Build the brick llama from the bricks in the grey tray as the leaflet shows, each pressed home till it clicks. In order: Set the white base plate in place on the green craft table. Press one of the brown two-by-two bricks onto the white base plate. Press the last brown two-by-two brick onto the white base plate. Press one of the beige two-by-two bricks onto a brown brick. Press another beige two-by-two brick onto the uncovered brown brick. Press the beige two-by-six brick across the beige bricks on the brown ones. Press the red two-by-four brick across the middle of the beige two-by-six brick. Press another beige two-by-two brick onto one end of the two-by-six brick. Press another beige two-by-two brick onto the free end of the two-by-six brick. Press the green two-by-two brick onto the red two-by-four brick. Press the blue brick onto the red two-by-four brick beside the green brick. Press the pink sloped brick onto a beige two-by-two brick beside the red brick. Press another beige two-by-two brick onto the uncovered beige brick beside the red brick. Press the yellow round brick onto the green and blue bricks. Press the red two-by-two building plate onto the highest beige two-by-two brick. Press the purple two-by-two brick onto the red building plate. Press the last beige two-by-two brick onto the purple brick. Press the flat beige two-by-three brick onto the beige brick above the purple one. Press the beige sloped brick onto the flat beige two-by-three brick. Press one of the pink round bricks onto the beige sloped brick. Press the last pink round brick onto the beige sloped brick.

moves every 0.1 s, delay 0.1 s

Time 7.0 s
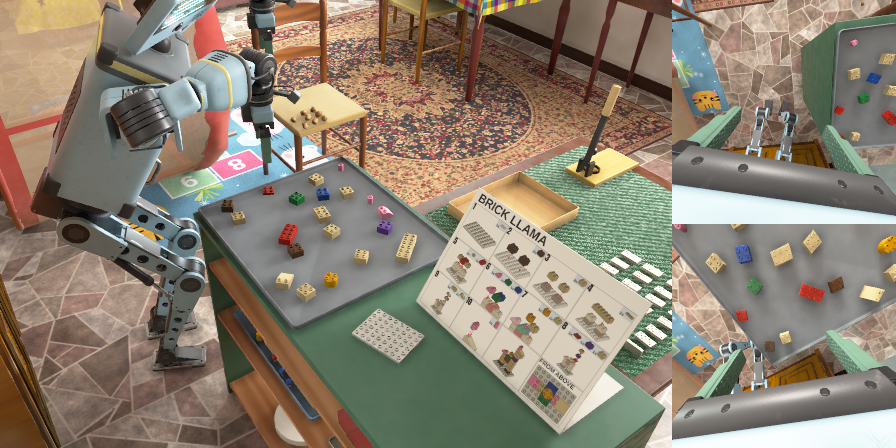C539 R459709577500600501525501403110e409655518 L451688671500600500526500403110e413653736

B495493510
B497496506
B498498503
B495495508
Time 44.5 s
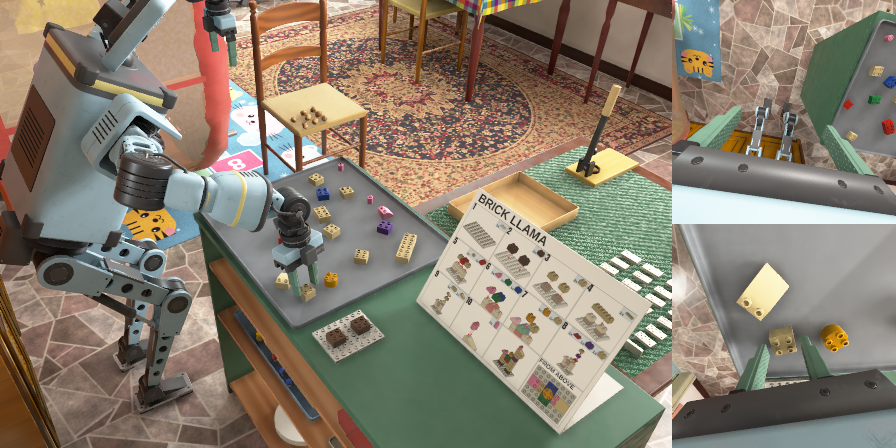C539 R485759504513598486571500570043e411672490 L423688668500600500554500416110e366653718

R500505500
R500503500
hold
hold
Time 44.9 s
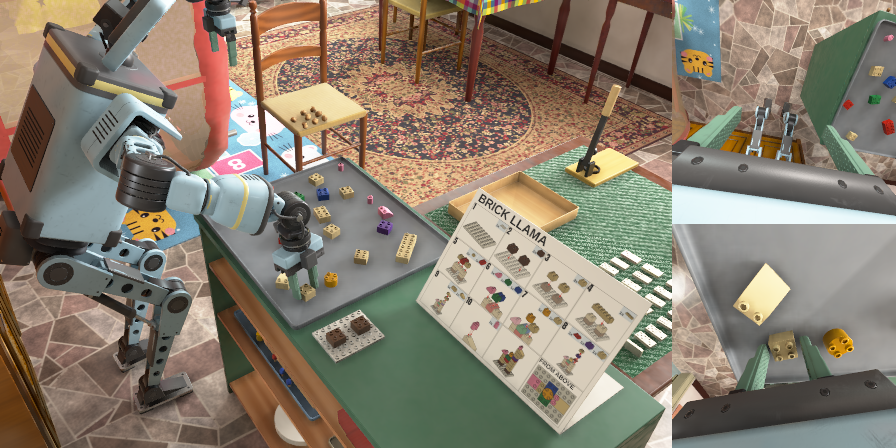C539 R485762504513598486571500570043e412673490 L423688668500600500554500416110e366653718

R500500500500500500460
R500500500500500500460
R500500500500500500460
R500500500500500500469
hold
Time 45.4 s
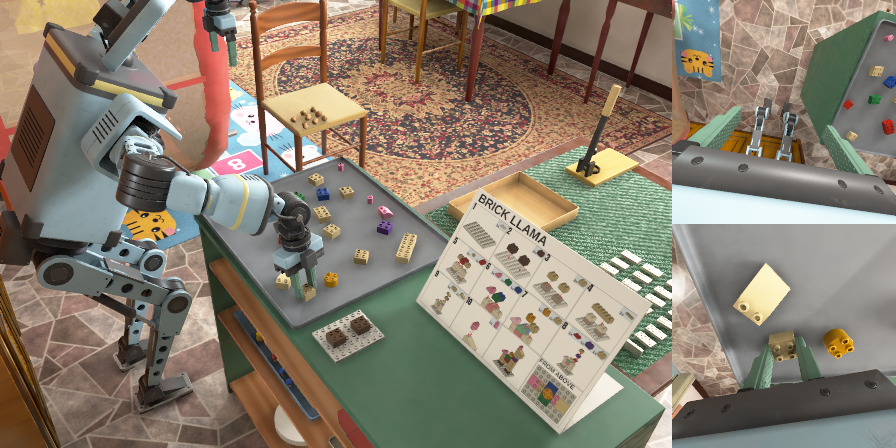C539 R485762504513598486571500570030e412673490 L423688668500600500554500416110e366653718

hold
R500490500
R502480499
R510475492500502500500
R520477482500504500500e504506499
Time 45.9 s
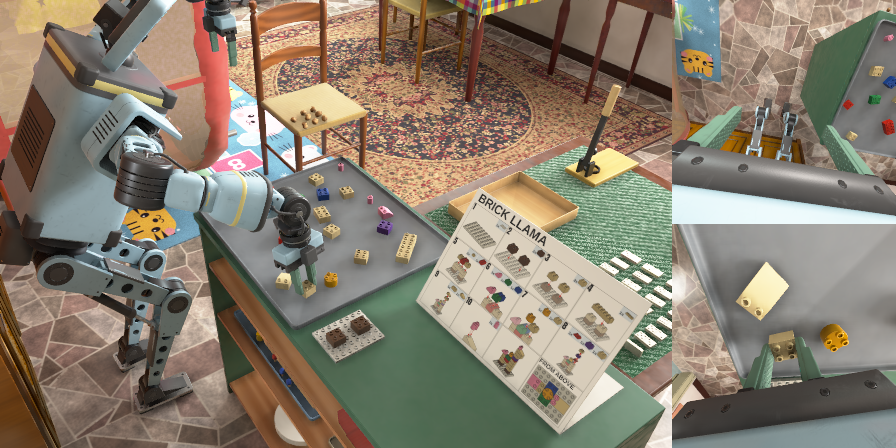C539 R485757504513598486571500570030e411672490 L423688668500600500554500416110e366653718

R530485474500505500500
R537493470500507500500
R540498468499507500500
R540500468499507499500
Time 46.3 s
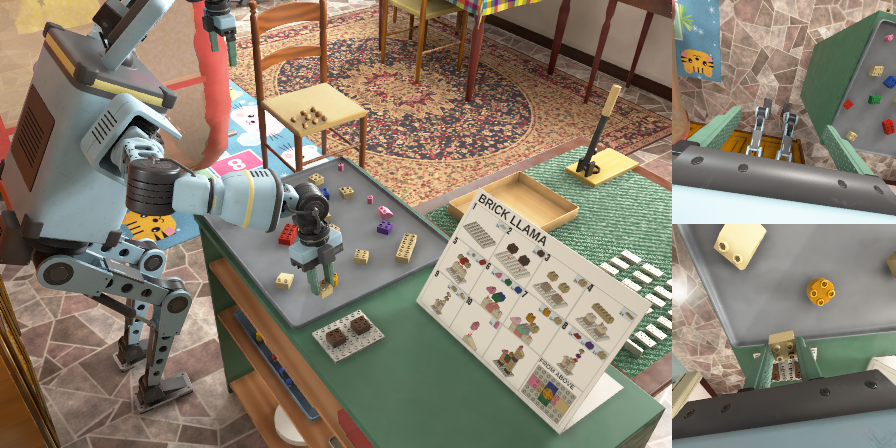C539 R497750493512598486577500564030e417677490 L422688668500600500554500416110e366653718

R536502470499507499500
R530504474499506500500
R520507482499504500500
R512509490
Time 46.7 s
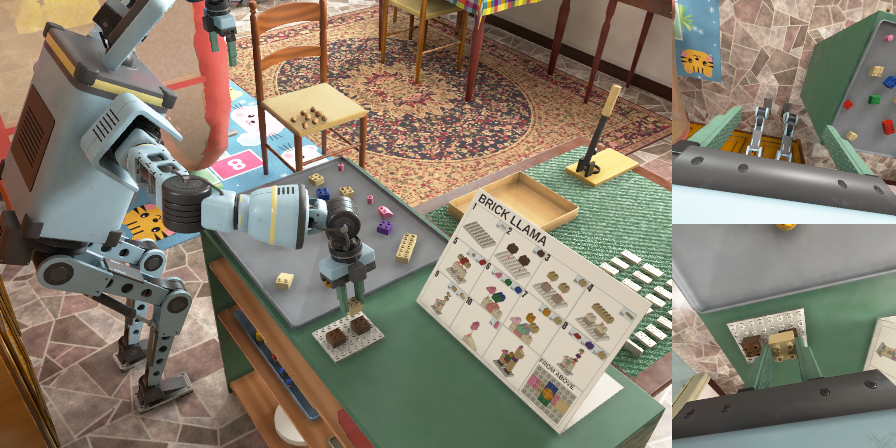C539 R512751481510598484583501556030e430690494 L423688668500600500554500416110e366653718

R506506495
hold
hold
hold
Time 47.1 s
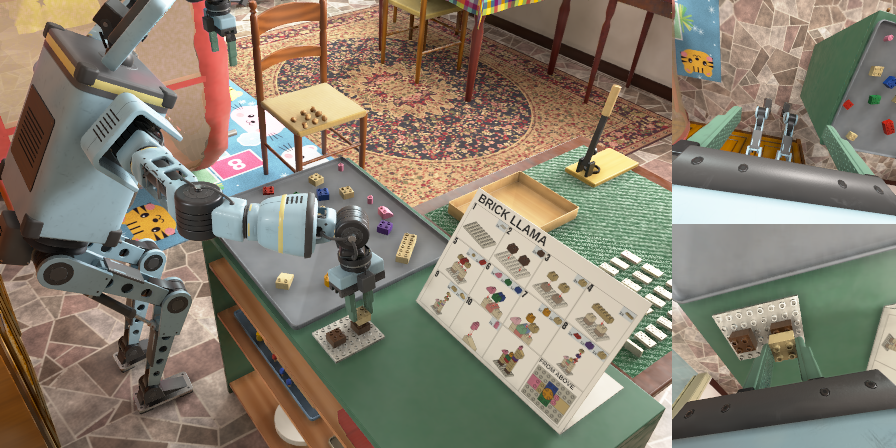C539 R516753478510598483583501555030e434695496 L423688668500600500554500416110e366653718

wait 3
R500503500
R500505500
R500505501
R500504501
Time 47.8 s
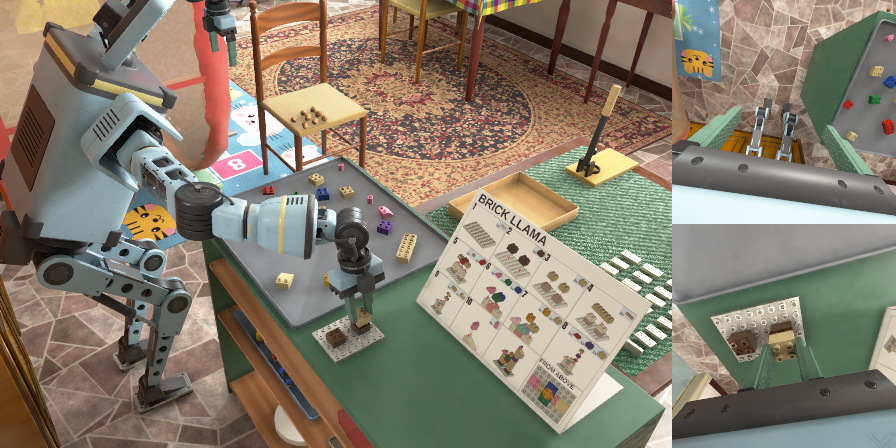C539 R516755478510598483583501555030e434695496 L423688668500600500554500416110e366653718

R500504500
R500504499
R500510499
R501516499
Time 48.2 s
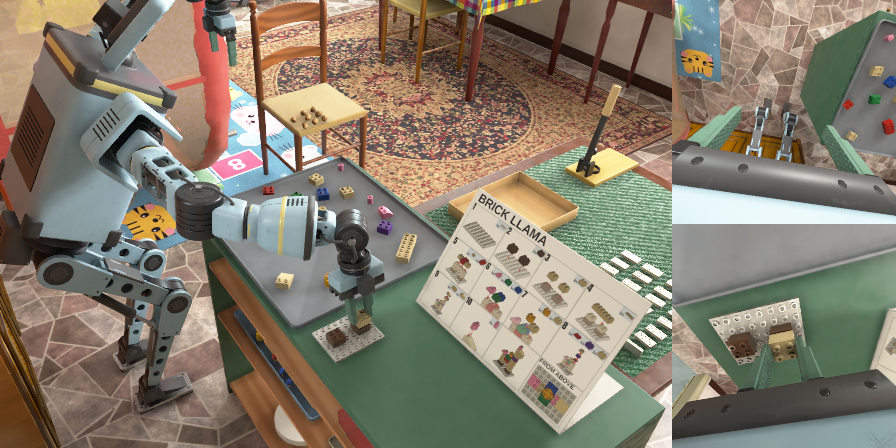C539 R516756478511598483583500555030e434695496 L422688668500600500554500416110e366653718

R501514499
R501514499
hold
hold
R500507499
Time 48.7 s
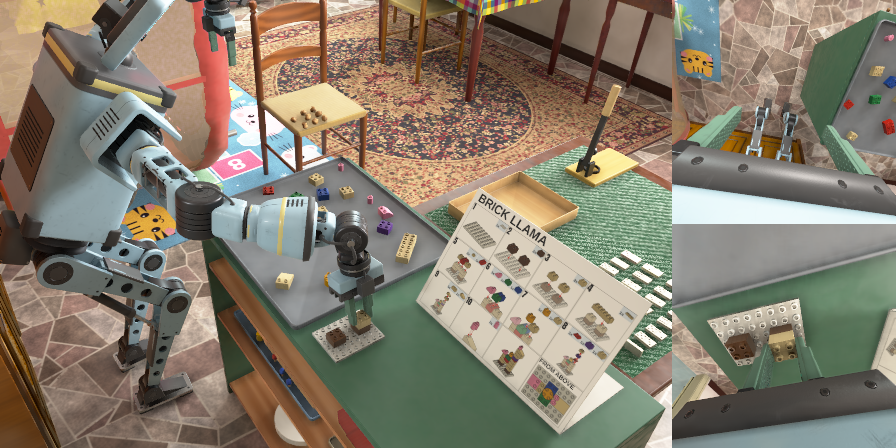C539 R516756478511598483583500555030e434695497 L422688668500600500554500416110e366653718

R500501500500500501513
R500500500
hold
hold
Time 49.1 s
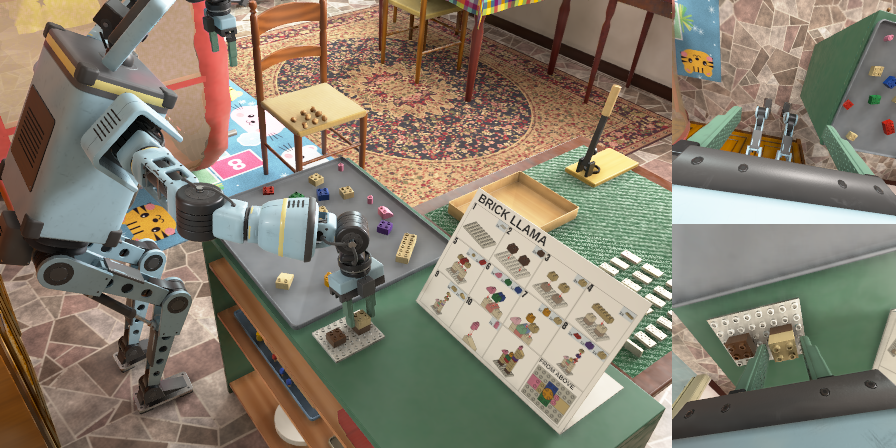C539 R516757478510598484584501555043e434695496 L423688668500600500554500416110e367653718

R500498500
R500490500
R500481503500502500500
R500480515502507500500
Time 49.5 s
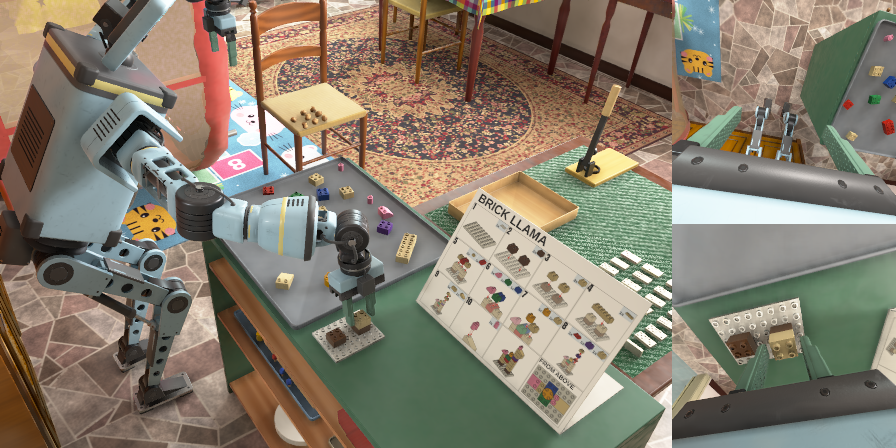C539 R516755478510598484584501555043e434695496 L423688668500600500554500416110e366653718

R500485530503513501500
R501492538503516502500
R501498541504517502500
R501502542504518501500
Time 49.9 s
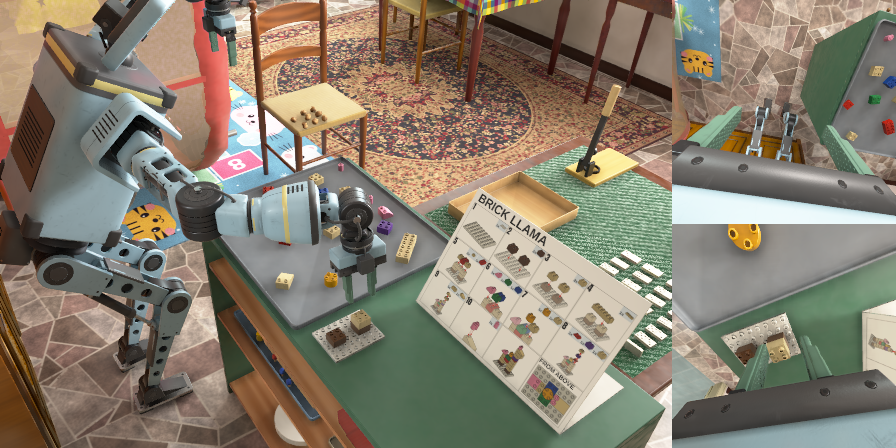C539 R516748489506599486592500540043e435697498 L422688668500600500554500416110e366653718

R501503542504518501500
R501503543504517501500
R501503543504517501500
R502503542504517501500
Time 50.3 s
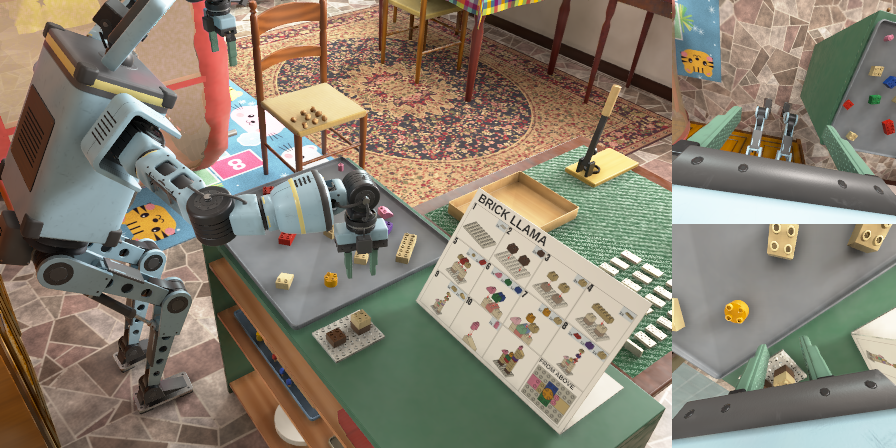C539 R517749511501600491599500511043e441704503 L423688668500600500554500416110e366653718

R502503542505517500500
R501504541505517500500
R502506537504516500500e508507510
R502509527503512500500e507505508
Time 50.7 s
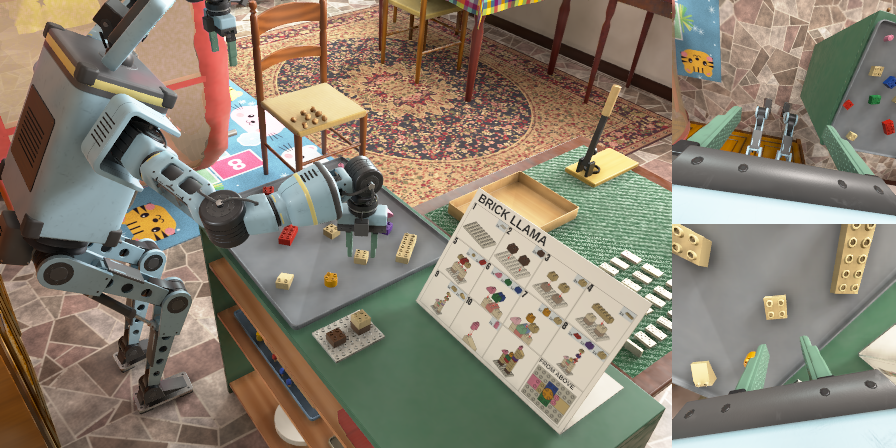C539 R518750527500600497599500488043e445708507 L423688668500600500554500416110e366653718

R501510516502507499500e502505503
R500507507
hold
R500500500500500500500
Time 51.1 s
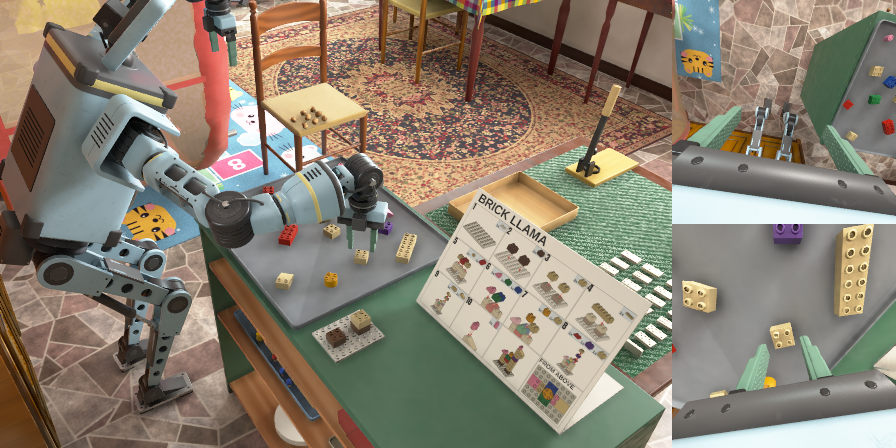C539 R518754535501600500597499476043e446710508 L423688668500600500554500416110e366653718

hold
R500502500
R500508501500500501500
R500514502
R500516501
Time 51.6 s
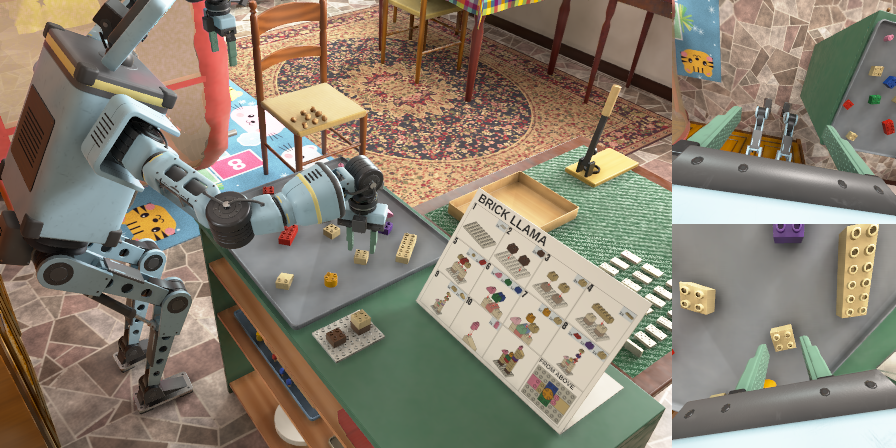C539 R518757535500600500597500476043e446711509 L423688668500600500554500416110e366653718

R500515500
R500510500
R500506500
hold
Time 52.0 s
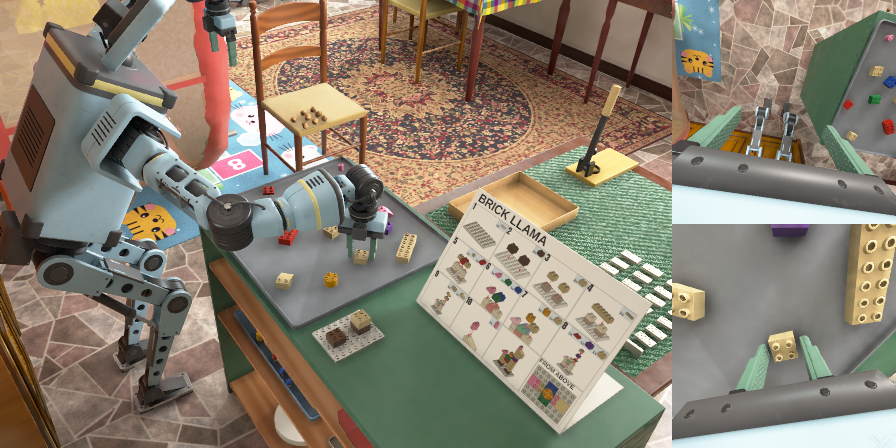C539 R518762535500600500597500476043e446712509 L423688668500600500554500416110e366653718

hold
R500500500500500500460
R500500500500500500460
R500500500500500500461
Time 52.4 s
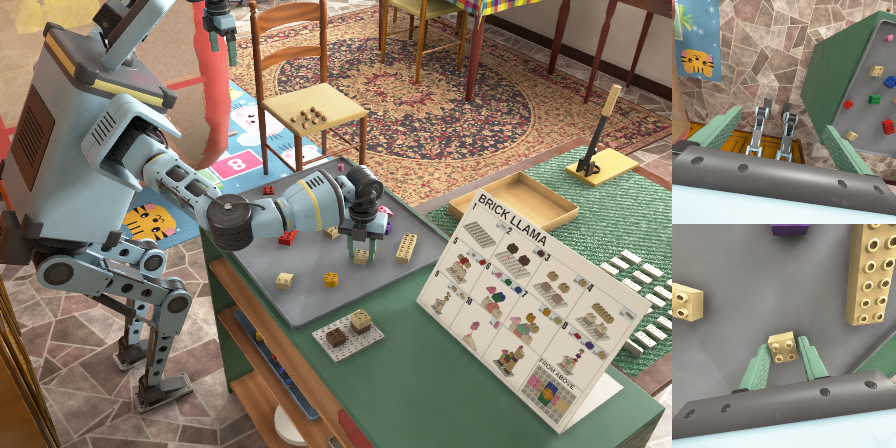C539 R518762535500600499597500476032e446712509 L423688668500600500554500416110e366653718

hold
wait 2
R500489500
R499478497
R495474483500505500500
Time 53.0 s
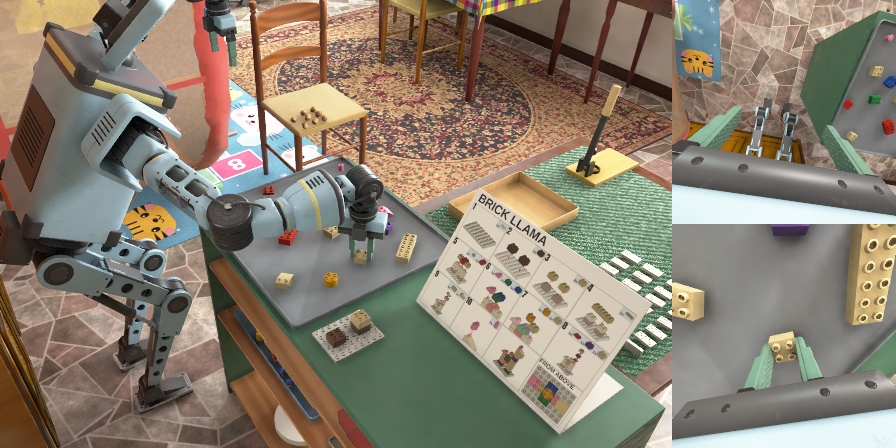C539 R518759535500600500597500476030e446711509 L423688668500600500554500416110e366653718

R492477467500511500500
R490484455500515500500
R489492449500516501500
R488495448500517500500
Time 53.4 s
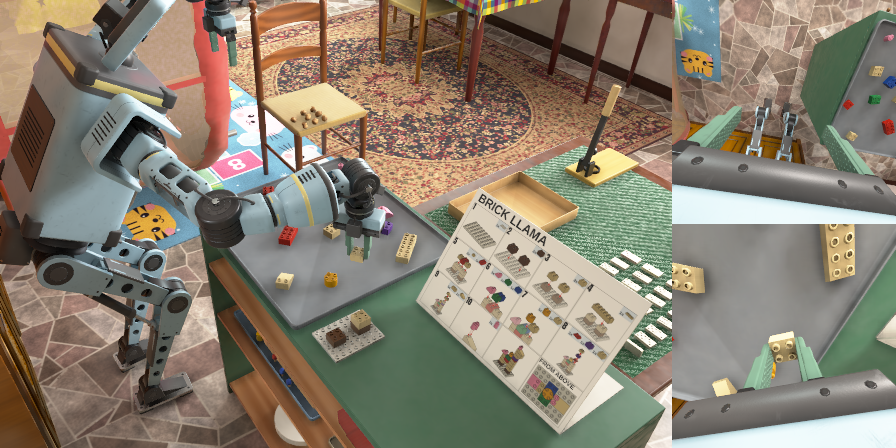C539 R515751523500600499593500463030e441704503 L423688668500600500554500416110e366653718

R488496448500517500500
R488495447500517500500
R488496447500516500500
R488497447500516500500e489487494
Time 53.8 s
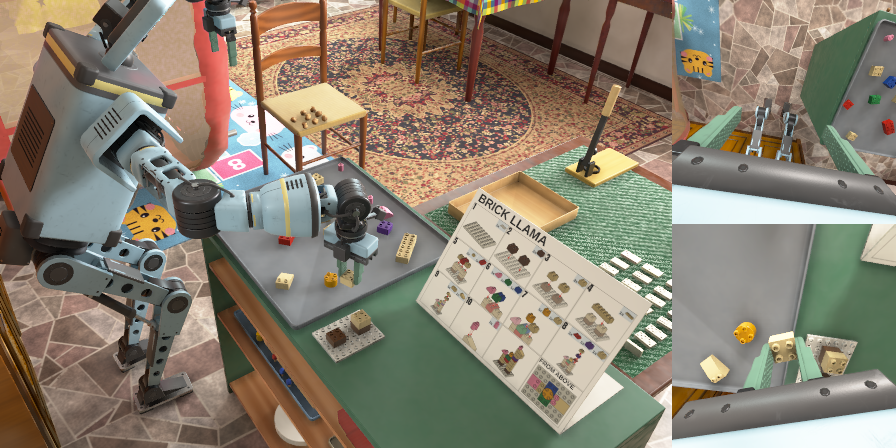C539 R509749496500600500578500437030e431690495 L423688668500600500554500416110e366653718

R488498448500516500500e492495495
R489503453500516500500e496499497
R491508459499514500500e500502499
R494513474499509500500e502504500
